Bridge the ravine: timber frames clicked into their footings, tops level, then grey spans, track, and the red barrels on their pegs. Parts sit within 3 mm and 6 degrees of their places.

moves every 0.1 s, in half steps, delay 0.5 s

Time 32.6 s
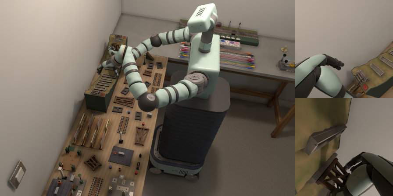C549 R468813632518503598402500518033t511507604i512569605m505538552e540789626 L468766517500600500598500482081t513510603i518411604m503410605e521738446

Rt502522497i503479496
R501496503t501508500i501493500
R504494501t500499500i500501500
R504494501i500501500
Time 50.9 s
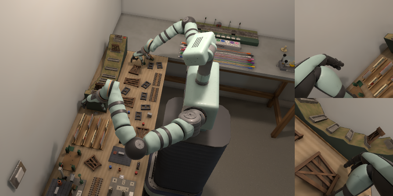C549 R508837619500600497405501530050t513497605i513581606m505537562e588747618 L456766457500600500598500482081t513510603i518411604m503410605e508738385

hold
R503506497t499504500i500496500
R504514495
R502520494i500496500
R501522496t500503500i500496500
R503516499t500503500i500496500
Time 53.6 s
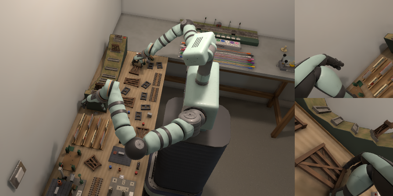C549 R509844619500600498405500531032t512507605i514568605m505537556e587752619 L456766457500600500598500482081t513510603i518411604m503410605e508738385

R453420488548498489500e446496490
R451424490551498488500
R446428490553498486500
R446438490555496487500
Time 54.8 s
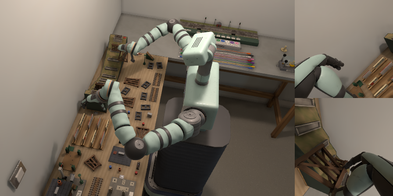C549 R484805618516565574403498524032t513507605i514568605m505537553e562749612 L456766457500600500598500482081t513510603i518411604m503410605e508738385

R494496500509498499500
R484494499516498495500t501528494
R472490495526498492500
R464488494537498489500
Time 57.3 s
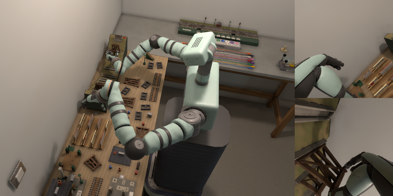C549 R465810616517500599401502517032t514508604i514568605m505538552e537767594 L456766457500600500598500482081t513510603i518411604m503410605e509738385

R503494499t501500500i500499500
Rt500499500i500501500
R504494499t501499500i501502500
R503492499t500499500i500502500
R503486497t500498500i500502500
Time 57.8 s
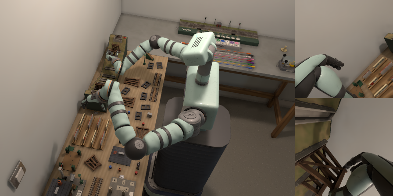C549 R465810617517501599401502517033t513508605i514568605m505538552e537767594 L456766457500600500598500482081t513510603i518411604m503410605e509738385

R506470487493496496500t500493500i500508500m500499504e503472510
R509454473486490491500t500491500i500511500m500498506e510450520
R512442453476480483500t499494500m500499507
R516438436466474476500i499504500m500500505
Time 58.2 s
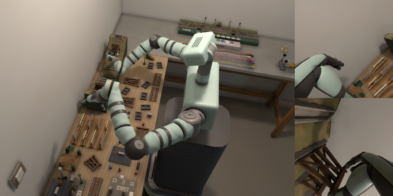C549 R465810616517501599401502517037t514505605i514570605m505538552e537767594 L456766457500600500598500482081t513510603i518411604m503410605e509738385

R519438426461470472500m500501504
R519446424459470471500
R518454424459470471500m500500502
R515462425457468471500
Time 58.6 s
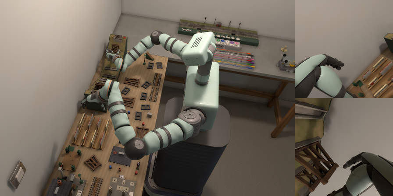C549 R466803612511507599401508511048t514497605i513580606m505536557e539761597 L456766457500600500598500482081t513510603i518411604m503410605e508738385

R514468427457468473500
R514472427457470473500
R514480427457468471500
R514486427457468471500
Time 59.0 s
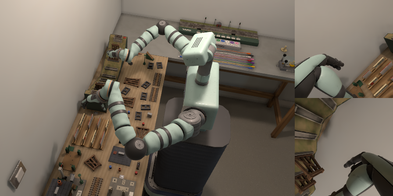C549 R469792596494535593405527483050t513496605i513582606m505537562e546746603 L456766457500600500598500482081t513510603i518411604m503410605e508738385

R514494427457468471500
R512500426457468471500
R512512426457468471500
R512526428457468473500
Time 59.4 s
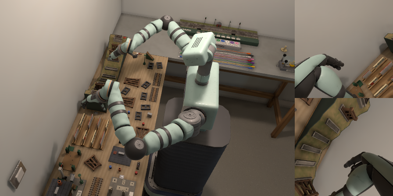C549 R471787580484564575420536452050t513496605i512582606m505536562e551738605 L456766457500600500598500482081t513510603i518411604m503410605e508738385

R512544428457468473500
R511562430459470471500
R509584436462472474500e460570474
R509602444467476478500
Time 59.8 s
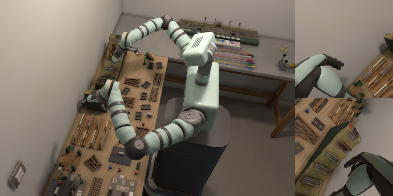C549 R474788563486587547443532424050t513496605i512582606m505536562e550737605 L456766457500600500598500482081t513510603i518411604m503410605e508738385

R508614458475482485500
R508618471482488490500
R506606483489494494500
R503588491495496496500
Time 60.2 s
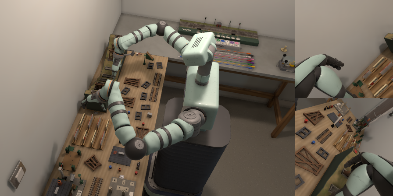C549 R476800546499599516468515406050t513496605i512582606m505536562e544747602 L456766457500600500598500482081t513510603i518411604m503410605e508738385

R503562497
R503536499
R503514499
hold
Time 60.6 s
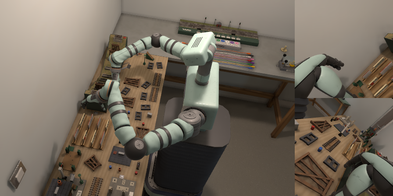C549 R478825537509600500481501402050t513496605i512582606m505536562e539765596 L456766457500600500598500482081t513510603i518411604m503410605e508738385

hold
R502496501
hold
R505500497
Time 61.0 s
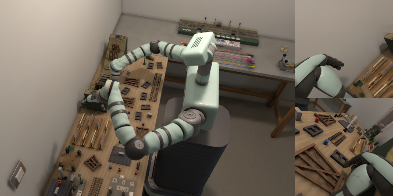C549 R478837537511599498482500402050t513496605i512582606m505536562e538775592 L456766457500600500598500482081t513510603i518411604m503410605e509738385

R508502494
R508508494
R505514497
R503520499e496510492
R503522499e496510492
R502516501e498510493
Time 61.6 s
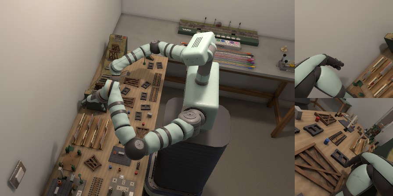C549 R478838536510599499482500402050t513496605i512582606m505536562e538776592 L456766457500600500598500482081t513510603i518411604m503410605e508738385

R502508501e500508494
Re499504496
hold
hold
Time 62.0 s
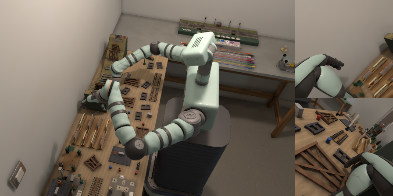C549 R479841536510599498482500402050t513496605i512582606m505536562e538777591 L456766457500600500598500482081t513510603i518411604m503410605e508738385

hold
R502498501t500505500i500496500
hold
hold
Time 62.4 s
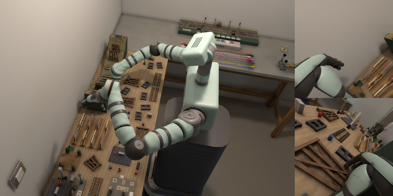C549 R479844536510599498482500402050t513496605i512582606m505536562e538779591 L456766457500600500598500482081t513510603i518411604m503410605e508738385

Rt500504500i500497500
Rt500504500i500496500
Rt500504500
Rt500504500i500496500
Ri500496500
Rt500503500
Rt500503500i500496500
Rt500503500i500496500
Rt500499500i500501500
Rt501509500i501491500m500500499
Rt502520498i502480498m500500497
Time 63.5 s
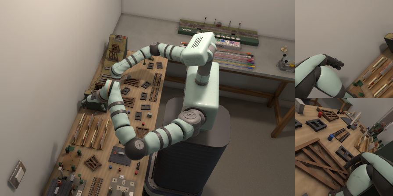C549 R479844536510599499482500402036t513506605i513573606m505536562e538779591 L456766457500600500598500482081t513510603i518411604m503410605e508738385

Rt502528495i503472495
Rm500500497
Rt501528494i502471493m500500497
Rt502527494
Rm500500497
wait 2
R505478504t501528494i504473494m500500498
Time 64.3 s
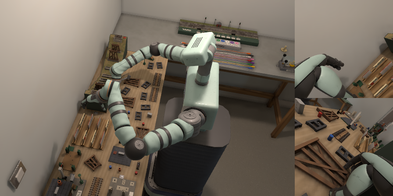C549 R479844536510599498482500402031t513509605i513570606m505537559e538779591 L456766457500600500598500482081t513510603i518411604m503410605e508738385

R511456510499502502500
R519430524503504503500
R523408537511508506500m500501498
R520392553519516513500
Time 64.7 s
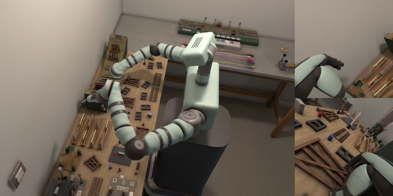C549 R479844536510599498482500402031t513509605i511569605m505537556e538779591 L456766457500600500598500482081t513510603i518411604m503410605e508738385

R515390562530524519500e543400548
R506400563537530523500
R495414559540534526500
R485432552542536527500
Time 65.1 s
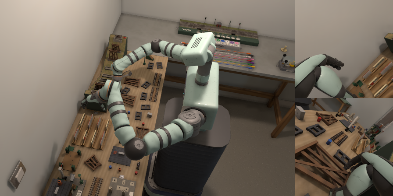C549 R481836538509600499481501402031t513509605i512569605m505537554e541773596 L456766457500600500598500482081t513510603i518411604m503410605e508738385

R480446546543536527500
R477458543543536527500
R474466540543536529500
R473474537545536530500
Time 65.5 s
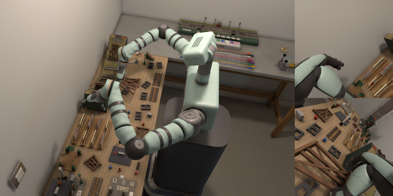C549 R483814552497598519463517409032t512509605i512569605m505538552e550753606 L456765457500600500598500482081t513510603i518411604m503410605e509738385

R472480533545536528500
R470486532543538527500
R468494531543538529500
R467502529545536528500
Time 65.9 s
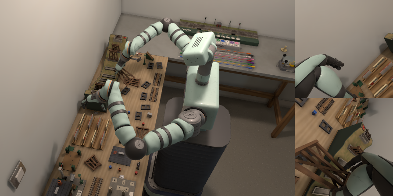C549 R478802564487585551436532431032t512509605i512569605m505538552e551743606 L456766457500600500598500482081t513510603i518411604m503410605e508738385

R467510529545536528500
R467520529545536528500
R466532526543534527500
R472548520537530523500
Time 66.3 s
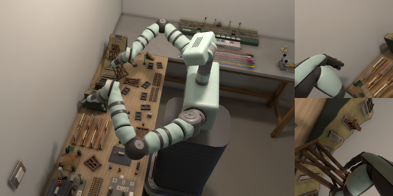C549 R472797573490561579413533463032t513509605i512569605m505538552e543742600 L456766457500600500598500482081t513510603i518411604m503410605e508738385

R480556516530524519500
R490550509520514511500
R499538504
R504522501502500501500
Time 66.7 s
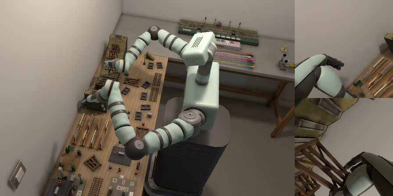C549 R464798580504531595402519498032t513509605i512569605m505538552e531749589 L456766457500600500598500482081t513510603i518411604m503410605e508738385

hold
hold
hold
hold
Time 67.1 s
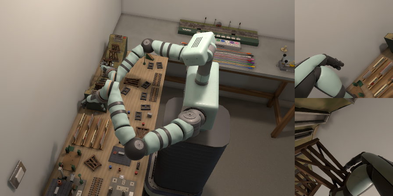C549 R459808584518511598402503518032t513509605i512569605m505538552e524763577 L456766457500600500598500482081t513510603i518411604m503410605e509738385

hold
hold
hold
hold
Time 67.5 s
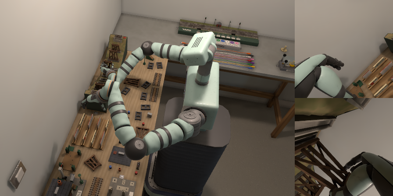C549 R459811584518510598402502518032t513509605i512569605m505538552e524765576 L456766457500600500598500482081t513510603i518411604m503410605e509738385

R504502501499502502500
R504506501497502503500
R502508501
R502510501
R504508499e495502490
R504504499
R503500499
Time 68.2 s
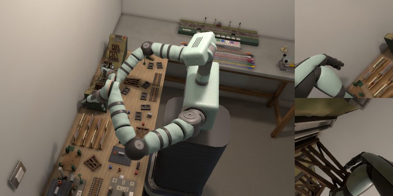C549 R459812584519511598402502519032t513509605i512569605m505538552e524766575 L456766457500600500598500482081t513510603i518411604m503410605e509738385

hold
hold
Rt500521497i502479497
R504494501t500507500i501493500
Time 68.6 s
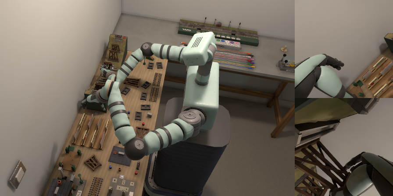C549 R459814584519512597402501519032t513509605i512569605m505538552e524767574 L456766457500600500598500482081t513510603i518411604m503410605e508738385

Rt500499500i500501500
R502492501t500499500i500501500
R502492501t500499500i500502500
R504486499t500498500i500502500
R504466499t500494500i500505500m500500502
R504440501496500501500t500490500i500510500m500499505
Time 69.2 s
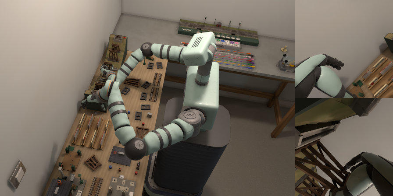C549 R459814584519512597402501519033t512508605i512570605m505538552e524767574 L456766457500600500598500482081t513510603i518411604m503410605e509738385

R506408500487500502500i500508500m500498506
R510384501475502504500m500499506e514424539
R515388501460502505500t500499500m500500505e525418544
R518404502449500506500e536426548
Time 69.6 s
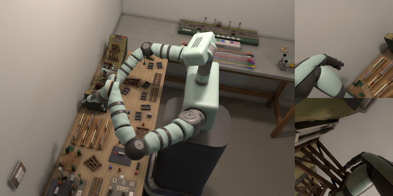C549 R459813584519512597402501519036t513506605i512573605m505538552e524766575 L456766457500600500598500482081t513510603i518411604m503410605e508738385

R520426503443500506500
R520450503441500505500
R520472503440496503500m500500501
R521488505440492503500
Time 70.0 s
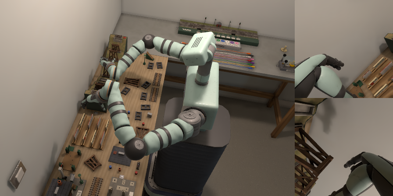C549 R460795584519522596402502519050t512496605i512582605m505536559e527754582 L456766457500600500598500482081t513510603i518411604m503410605e508738385

R523500506441490501500
R524508504443488500500
R524518504444484498500
R526528505444480496500
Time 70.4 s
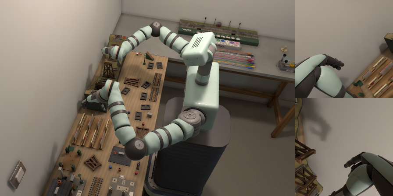C549 R464780584516559579402505517050t512497605i512582605m505536562e536741593 L456766457500600500598500482081t513510603i518411604m503410605e508738385

R526538505447474495500
R526546505449470495500
R526552505456466493500
R525554502462464493500
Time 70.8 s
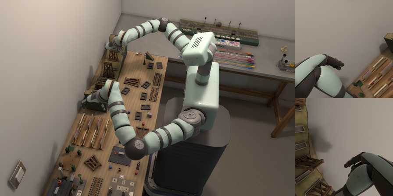C549 R468781583511588546401510506050t512497605i512582605m505536562e548741604 L456766457500600500598500482081t513510603i518411604m503410605e508738385

R523558500468462495500
R523562500472458495500
R523566500478452497500
R524570498482448498500
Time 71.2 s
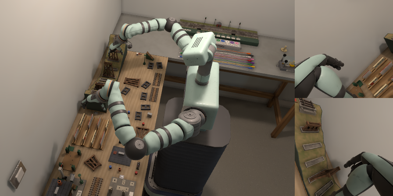C549 R473790583509599510402511482050t512497605i512582605m505536562e560746611 L456766457500600500598500482081t513510603i518411604m503410605e508738385

R525572496485444499500
R523572495490442499500
R523574495496442501500
R523572493499442504500
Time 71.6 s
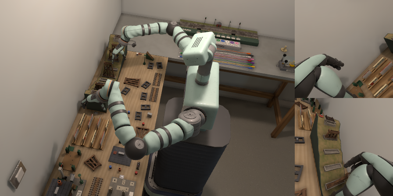C549 R478803583514598489412507452050t512497605i512582605m505536562e563756613 L456766457500600500598500482081t513510603i518411604m503410605e508738385

R521566494503448505500
R516554495504458506500
R512540496505470504500
R508526496504482501500
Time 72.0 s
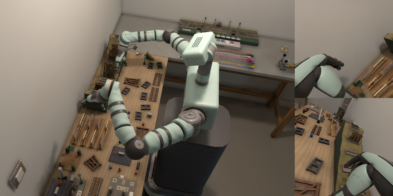C549 R483819582521596484439500420050t512497605i512582605m505536562e558769609 L456766457500600500598500482081t513510603i518411604m503410605e508738385

R505512497502492501500
hold
hold
hold
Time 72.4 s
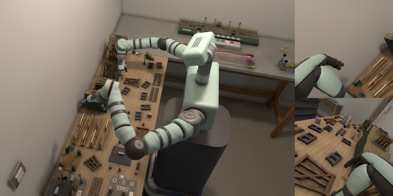C549 R487834581522597493474499403050t512497605i512582605m505536562e552778603 L456766457500600500598500482081t513510603i518411604m503410605e508738385

hold
R501496498
hold
R501496498
